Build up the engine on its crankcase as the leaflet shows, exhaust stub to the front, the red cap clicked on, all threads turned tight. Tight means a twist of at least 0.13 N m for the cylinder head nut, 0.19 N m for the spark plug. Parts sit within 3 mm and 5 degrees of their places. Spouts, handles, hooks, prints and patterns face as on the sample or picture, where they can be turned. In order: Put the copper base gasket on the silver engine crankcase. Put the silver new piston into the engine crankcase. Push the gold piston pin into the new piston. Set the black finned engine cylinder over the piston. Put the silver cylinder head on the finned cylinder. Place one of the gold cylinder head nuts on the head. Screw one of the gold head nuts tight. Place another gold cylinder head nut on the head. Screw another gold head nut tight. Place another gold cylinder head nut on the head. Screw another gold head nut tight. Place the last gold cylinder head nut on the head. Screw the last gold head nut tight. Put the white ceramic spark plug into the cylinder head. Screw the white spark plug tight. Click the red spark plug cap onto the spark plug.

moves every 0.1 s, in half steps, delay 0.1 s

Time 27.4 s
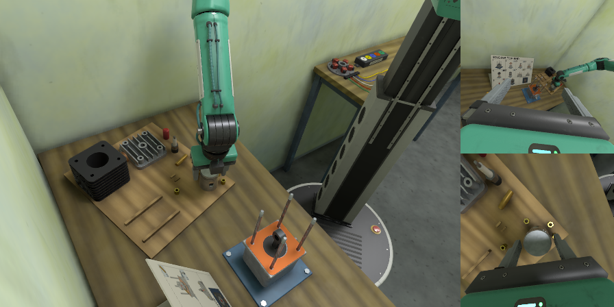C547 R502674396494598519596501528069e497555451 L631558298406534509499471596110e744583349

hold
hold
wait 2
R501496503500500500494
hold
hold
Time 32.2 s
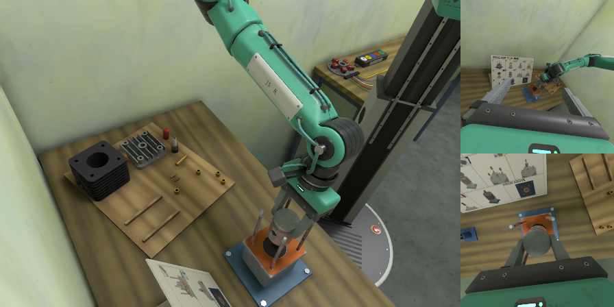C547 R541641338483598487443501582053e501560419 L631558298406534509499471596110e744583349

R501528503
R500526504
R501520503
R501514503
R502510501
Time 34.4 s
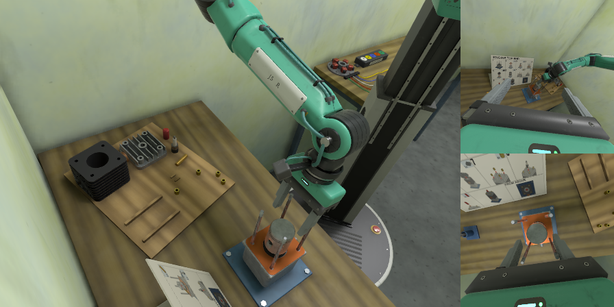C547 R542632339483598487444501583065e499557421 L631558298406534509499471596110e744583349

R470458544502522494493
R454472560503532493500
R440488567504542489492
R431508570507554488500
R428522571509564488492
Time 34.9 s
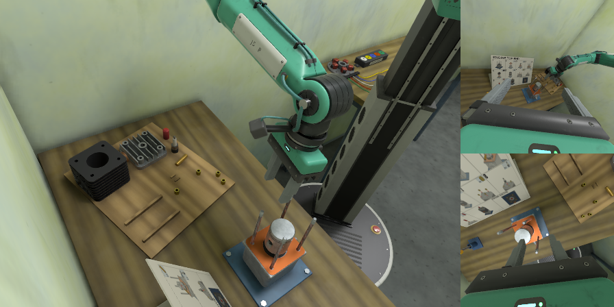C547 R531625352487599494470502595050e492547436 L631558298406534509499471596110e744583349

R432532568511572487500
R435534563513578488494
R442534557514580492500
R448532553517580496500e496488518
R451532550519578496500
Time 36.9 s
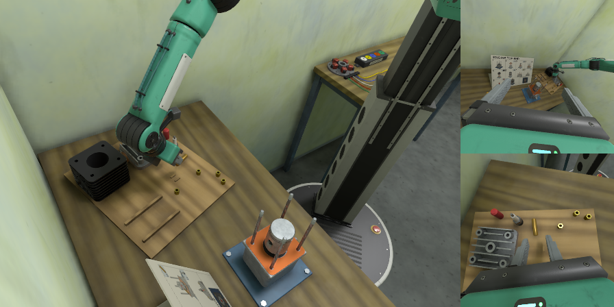C547 R475672407528585545585499448036e500562439 L631558298406534509498471596110e744583349

R502496501499500502500
hold
hold
R502498501
hold
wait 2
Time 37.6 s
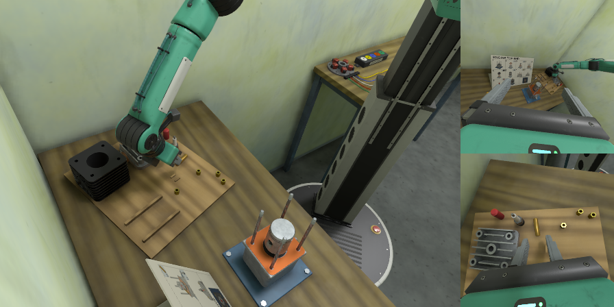C547 R475673408528585545585500447036e500563438 L631558298406534509499471596110e744583349

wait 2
R507512509500500500493
R512528519499500502486
R517538523
R514538525
R512532519498500499500e513516488
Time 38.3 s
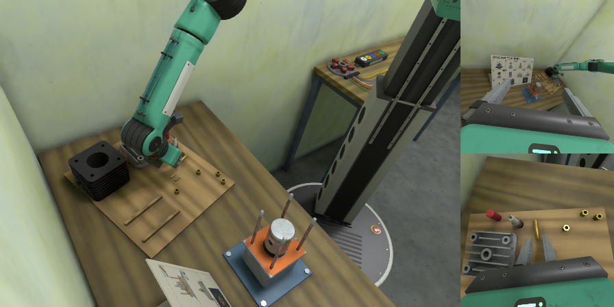C547 R477678411527585545585501447022e502565439 L631558298406534509499471596110e744583349

R510522514
R505510508
R505502504
hold
R504498501500500500486
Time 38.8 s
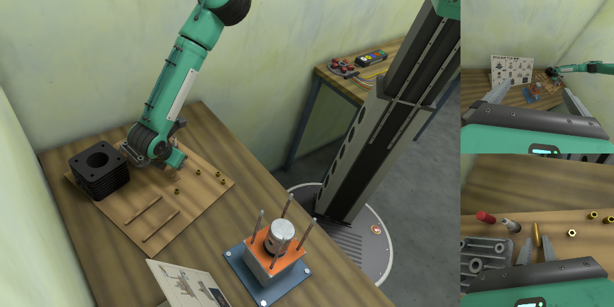C547 R478683414528585545585500447022e504568437 L631558298406534509499471596110e744583349

hold
R502498501
hold
hold
R502498501500500500496
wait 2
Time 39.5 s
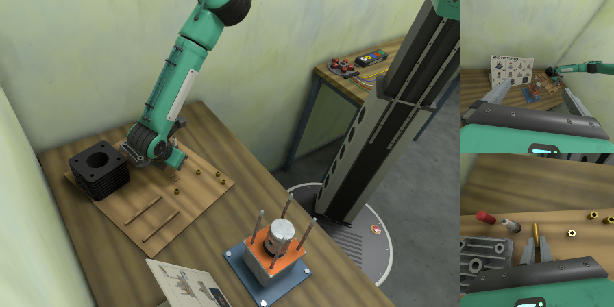C547 R478683414528585545585500447012e504568437 L631558298406534509499471596110e744583349

R506482500
R514464497496496500500
R530446488490486498500
R553438479485476494500
R571436469481466493500
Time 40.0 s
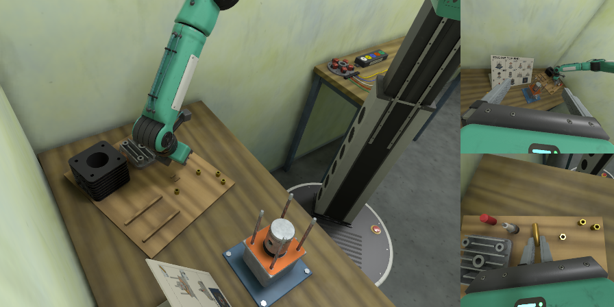C547 R483676411525587543589497454012e500562443 L631558298406534509499471596110e744583349

R585442462477456493500
R590446455472444494500
R588452454468434494500
R583458456467428496500
R578462459471424498500
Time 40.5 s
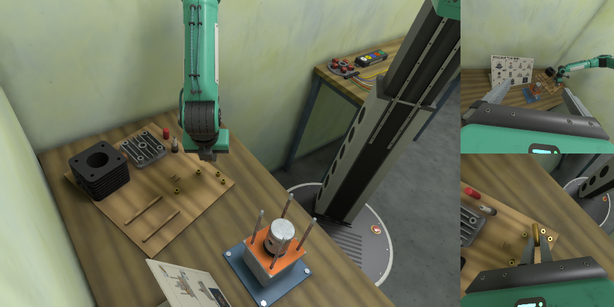C547 R504662400511595530599487503012e493548452 L631558298406534509499471596110e744583349

R571466460474422501500
R564468460476422506500
R562470461479420509500
R562472461481420512500
R560470461484420515500
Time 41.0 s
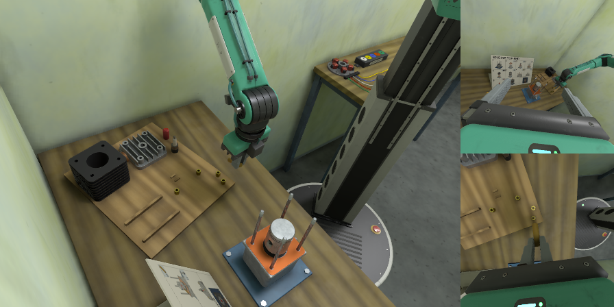C547 R521654389492599510571499570012e492546453 L631558298406534509499471596110e744583349

R560470459488420519500e507522471
R564470456492420522500
R567468453494422528500
R574466447497424531500
R576464441499426532500
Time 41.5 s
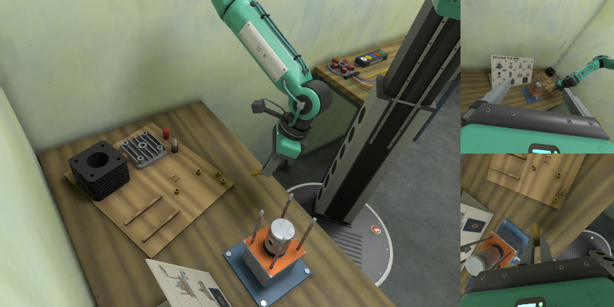C547 R538646377472595488504513599012e495553446 L631558298406534509499471596110e744583349

R576462435501434530500
R576464430502444529500
R561470429504456523500
R544476433504468519500
R522484446503478514500
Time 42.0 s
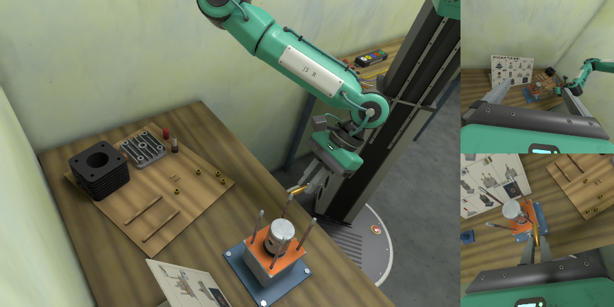C547 R557637357459587472450504586012e505567423 L631558298406534509499471596110e744583349

R509490460501486509500
R502496473500492504500
R502496484499494502500
R502496490499496502500
R500498494499498502500
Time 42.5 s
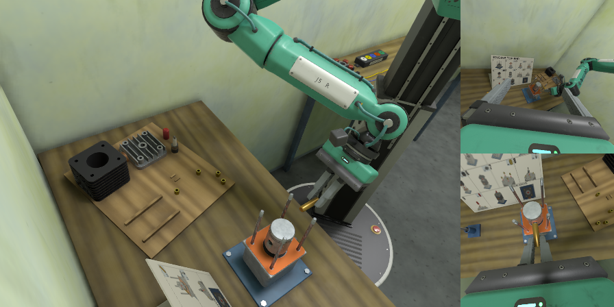C547 R558636350457585469443501582012e507568417 L631558298406534509499471596110e744583349

R501498496
hold
hold
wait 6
R499500502
hold
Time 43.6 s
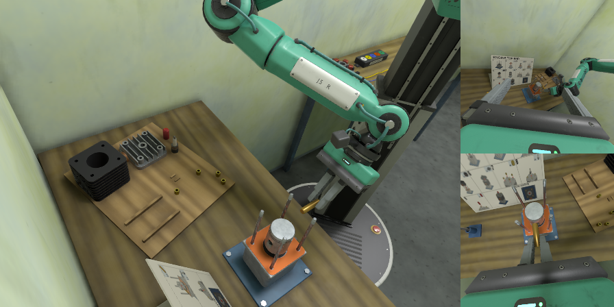C547 R558636349457585469442500582012e507568417 L631558298406534509499471596110e744583349

hold
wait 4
R499518502e503502493
R499540502
R498552499499500502500
R498554499
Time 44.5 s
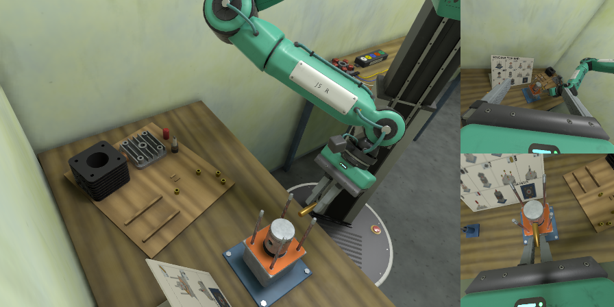C547 R558640349457585469442500582012e508569416 L631558298406534509499471596110e744583349

R496548499
R494538498
R489520494
R488506493
R488500493
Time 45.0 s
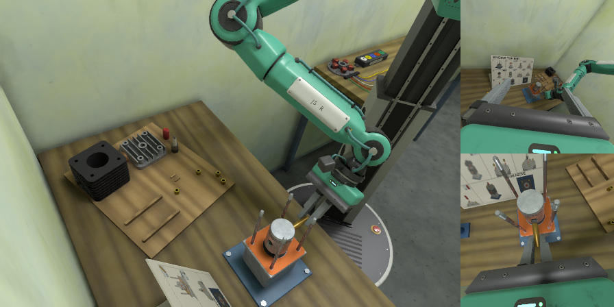C547 R556652347456584469442500582012e510572416 L631558298406534509499471596110e744583349

R489498494
R491498495
R491498495
R489498494
R488498493
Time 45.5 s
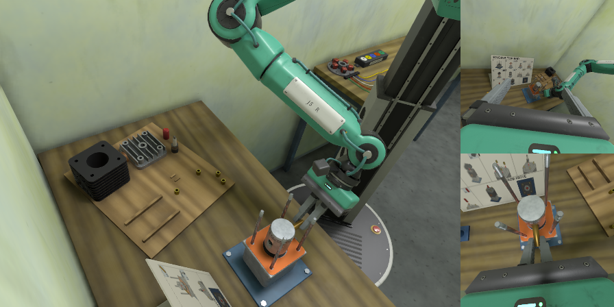C547 R553652346456584469442500582012e510571416 L631558298406534509499471596110e744583349

R488498493
R488498493
R488498493
R488498493
R491498495
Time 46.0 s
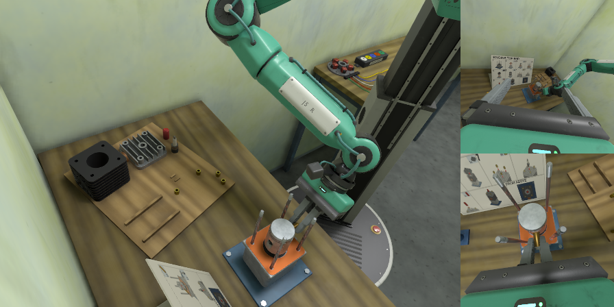C547 R549652343456584469442500582012e509569416 L631558298406534509499471596110e744583349

hold
hold
R501498503
R501498503500500500510
R501498503500500500506
hold
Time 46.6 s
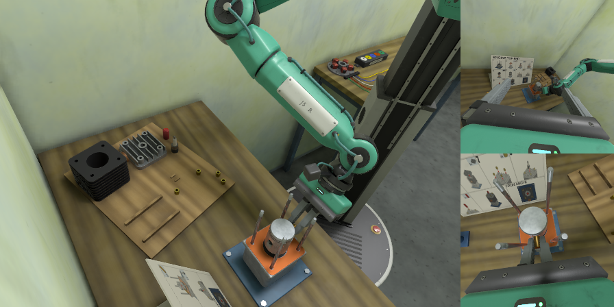C547 R549652343456584469442500582022e508569416 L631558298406534509499471596110e744583349

hold
R501500503
R510500508
R520498516
R525498518500502500500
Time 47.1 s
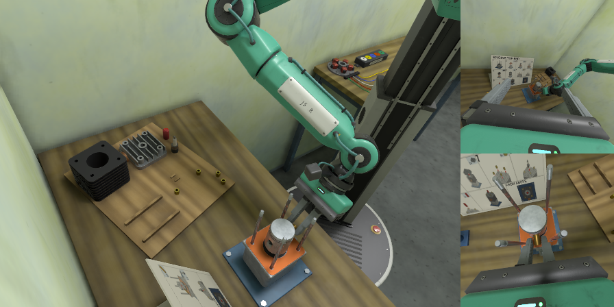C547 R550652344456584469442500582018e509570416 L631558298406534509499471596110e744583349

R523500517500502500488
R517502513
R510504508
R501504503
R496504499
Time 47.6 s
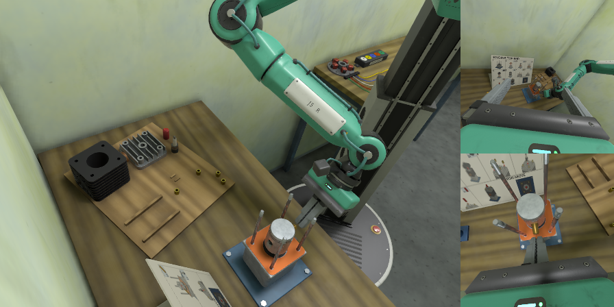C547 R554653346456585470443500582002e511572416 L631558298406534509499471596110e744583349

R489502494
R488498493
R486498492
R486498492
R486498492
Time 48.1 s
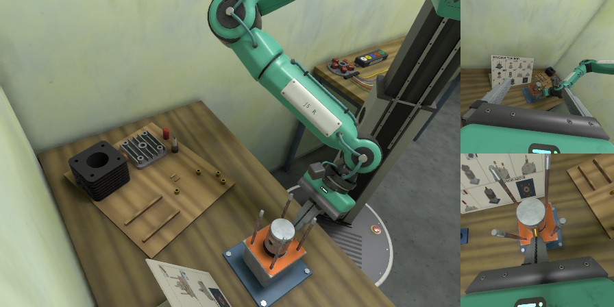C547 R551653344456584470443500582002e510571416 L631558298406534509499471596110e744583349

R488498493
R488498491
R488498491
hold
R496498500
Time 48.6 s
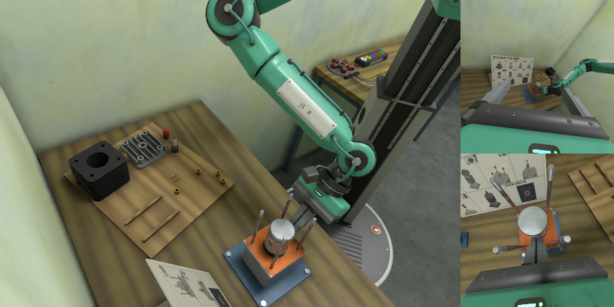C547 R548653342456585470443500582002e509570416 L631558298406534509499471596110e744583349

hold
hold
R516494515
R531488527
R530486539
R514486548500500500506
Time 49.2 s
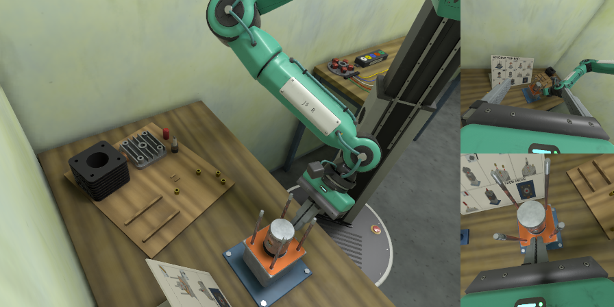C547 R552651346456585470443500582002e509571417 L631558298406534509499471596110e744583349

R487486562
R464484574500500500510
R449484583498504499500
R444482586497508497515e456446567
R439484582492516493500
